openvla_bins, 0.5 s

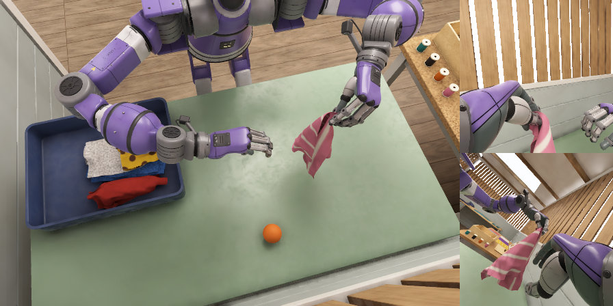R 72 -12 787, 68 28 68, 73 -33 -60, 38, tips 15 20 124, 21 73 125, 4 74 125, -13 73 122. L 241 -79 704, -53 68 50, -15 -66 74, 0, tips 16 -45 125, 22 -54 126, 3 -47 125, -13 -47 122. Base. Camera 1040, 1 -37 -93

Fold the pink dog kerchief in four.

114 137 141 180 157 155 101 128 128 128 128 128 128 128 128 128 128 128 128 128 128 128 128 128 128 0 128 128 128 128 128 128 128 128 128 128 128 128 128 128 128
